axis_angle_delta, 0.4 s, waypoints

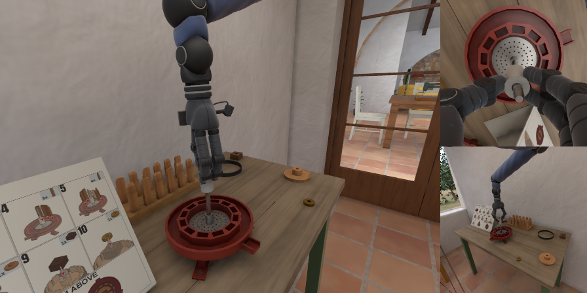R 613 -302 201, -2 1 -100, -65 76 2, 19, tips 0 -20 176, 15 21 178, -15 23 178. Base. Camera 427 132 418, 30 -90 -31, -95 -30 -5

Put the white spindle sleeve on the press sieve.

position: 0.0 0.0 -6.5; rotation: 0.32 -0.94 -0.08 0.4; gripper: 0.5; thumb: 0.0 1.2 -0.4; index: 0.0 -0.9 -0.3; middle: 0.0 -1.0 -0.4
base: 0.0 0.0 0.0
